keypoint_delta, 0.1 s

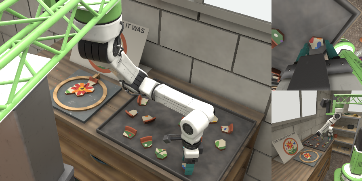R 208 1090 878, 0 100 0, 2 0 -100, 58. Base. Camera 1970, 0 63 77, 100 -1 0

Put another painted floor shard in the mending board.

R500507501 B500500500
